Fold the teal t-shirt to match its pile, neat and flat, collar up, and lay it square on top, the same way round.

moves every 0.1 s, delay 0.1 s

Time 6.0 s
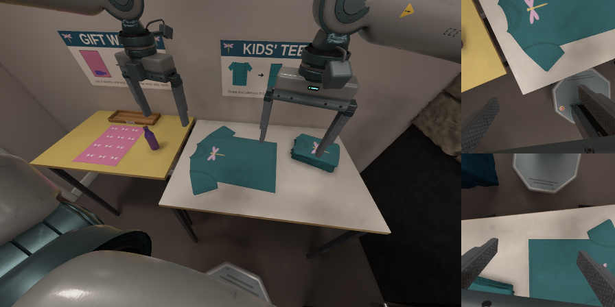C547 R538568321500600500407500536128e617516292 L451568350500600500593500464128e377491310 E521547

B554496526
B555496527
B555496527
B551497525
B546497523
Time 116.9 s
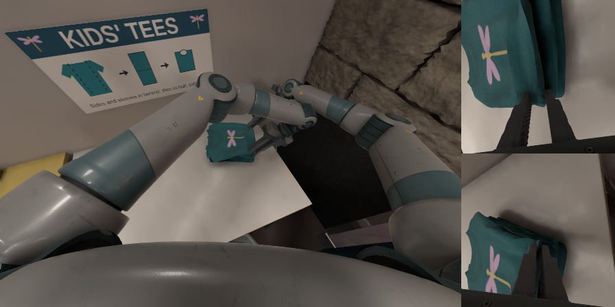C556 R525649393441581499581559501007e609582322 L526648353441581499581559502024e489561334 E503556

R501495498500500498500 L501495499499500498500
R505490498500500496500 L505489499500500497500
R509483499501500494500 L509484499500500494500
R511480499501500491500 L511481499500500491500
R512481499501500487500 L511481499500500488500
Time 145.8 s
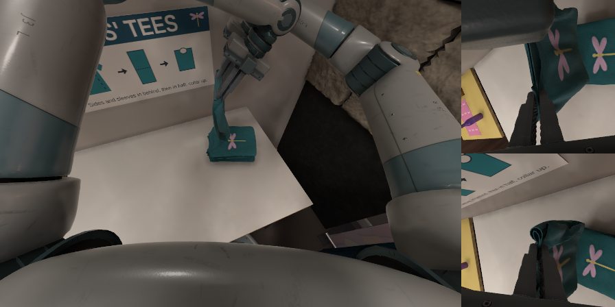C556 R490583396443582497582557502005e586546336 L491582366444583498583556502006e453500334 E503556

R502498445 L501498446
R503498427 L502497428e493481491
R502498422e543502486 L502498423e497481490
R501500440 L500499441
R499500484 L498500485
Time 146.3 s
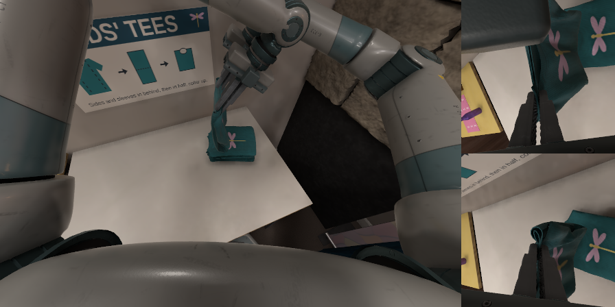C556 R490582377444583500583556502005e596547334 L491582346443582500582557502006e451495332 E503556

R498500529 L498500530
R497500561 L497500562
R497501574 L496500573e509524512
R497500574 L496500574e513524510
R499498540 L497498540
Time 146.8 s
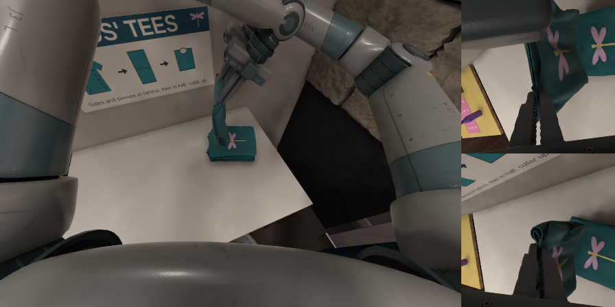C556 R490583390443582497582557502005e591546335 L491582359444583498583556502006e452499333 E503556

R500497492 L499498493
R501497451 L500497452
R503497429 L502497430e492482492
R503498423 L502498424e496481490
R502500433 L501499434
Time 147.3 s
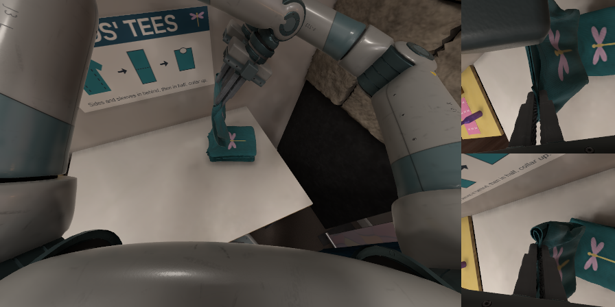C556 R490582384444583500583556502005e592546335 L491582353444583500583556502006e452498333 E503556

R500501475 L499500476
R498500521 L498500522
R497500556 L497500557
R496501572 L496501572e507523512
R496500575 L496500575e513524511
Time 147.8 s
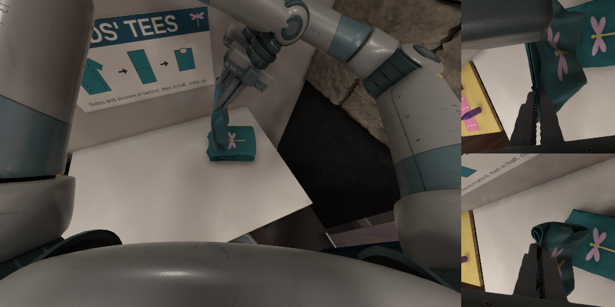C556 R490582383444582498582557502005e596546334 L491582353444583499583556502006e451496333 E503556

R499498548 L497498548e511516507
R500497502 L499498502e502503501
R501497459 L500497460
R502497449 L501497450
R502498463 L501497464
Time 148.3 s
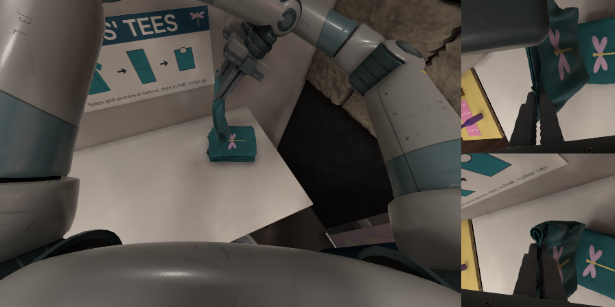C556 R490582391444583499583556502005e588545336 L491582360444583499583556502006e453500334 E503556

hold
hold
hold
R499499499
hold
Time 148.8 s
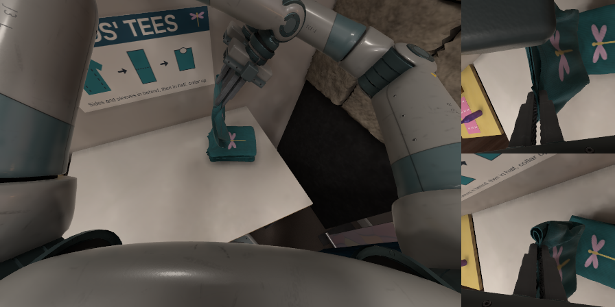C556 R490583385444583498583556502005e593546334 L491582355444583499583556502006e452498333 E503556

hold
hold
hold
hold
hold
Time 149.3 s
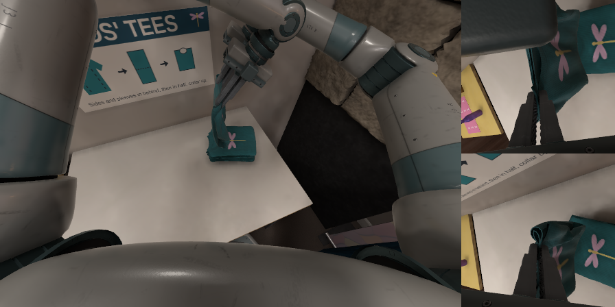C556 R490582385444583499583556502005e593546335 L491582355444583499583556502006e452498333 E503556

hold
L499499498
hold
L499500499
hold
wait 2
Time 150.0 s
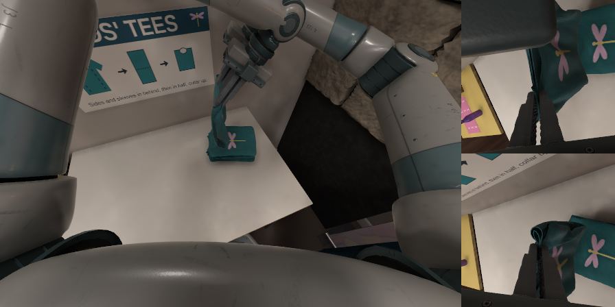C556 R490582385444583499583556502005e593546335 L491582355444583499582557502006e452498333 E503556

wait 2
B499501502
B494509513
B484520529
B474532547
B467541560
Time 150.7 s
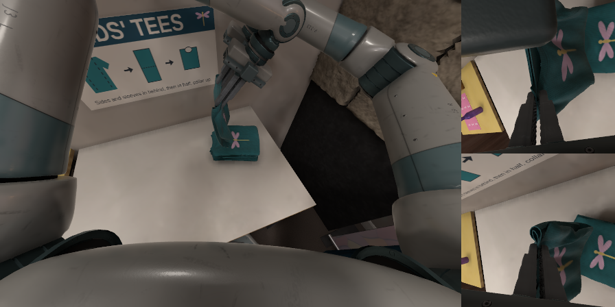C556 R489583385443582498582557502005e590546333 L490582354443582499582557501006e448498332 E503556

B463546567
B463546567
B467541561
B474532548
B483520532
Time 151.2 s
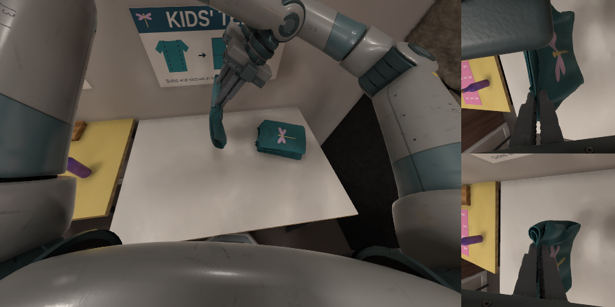C556 R490582385444583499583556502005e596546335 L491582355444583499583556502006e454498334 E503556

B493508514
hold
hold
hold
hold
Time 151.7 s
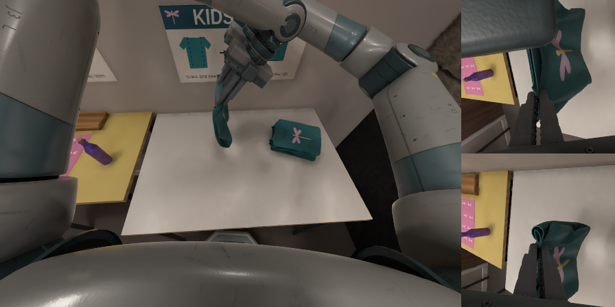C556 R491583386443582499582557501005e593546335 L491582355443582499582557501006e452498333 E503556

hold
hold
hold
hold
hold
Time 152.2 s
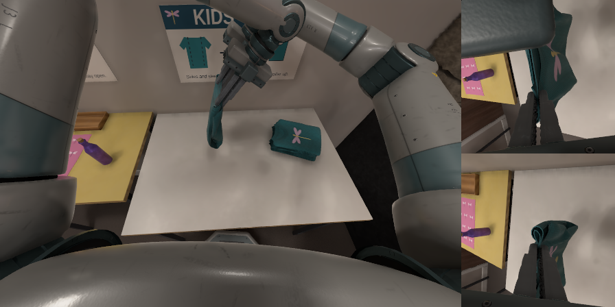C556 R490582385444583499583556502005e594546335 L491582355444583499583556502006e452498334 E503556

hold
hold
hold
hold
hold
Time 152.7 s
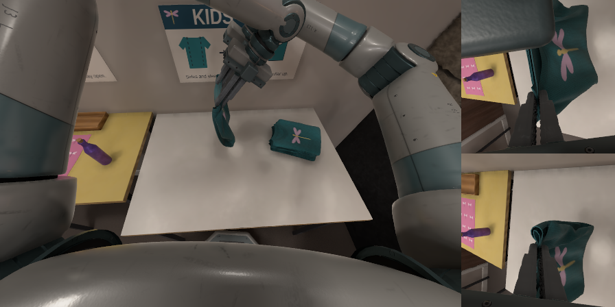C556 R490582385444583499583556502005e593546335 L491582355443582499582557502006e452498333 E503556

R484507489500501496500 L483507489500500496500
R468514478500501493500 L466515478500501493500
R456520469500501490500 L453520470500501490500
R452521467501501489500 L450522467500502488500
R458522468501501488500 L456521468500501488500
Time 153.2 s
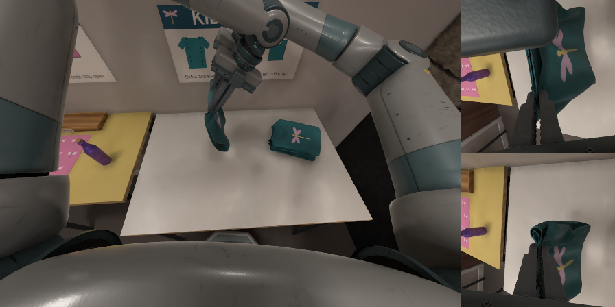C556 R482586380448586499586552501005e587545336 L483586350448585500585552501006e439497333 E503556

R466521470500502488500 L464521469499501488500e439506494
R472521472500502489500 L470521472499501489500
R477520475500502489500 L474520474499501489500
R481519477500501489500 L478520476500502489500
R484519479500501488500 L482519478500502489500
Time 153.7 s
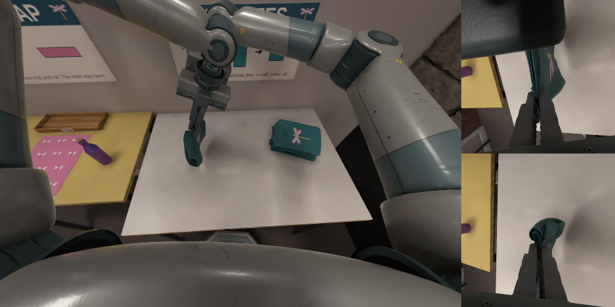C556 R469595369463593500593537498005e573541339 L468595339463593501593537499006e416499331 E503556

R488519482500502488500 L486518482500501488500
R491518485500502488500 L491518485499501488500
R496517489500502489500 L495517489499501488500
R499516493500501490500 L499517492499502490500
R504515495 L503516495
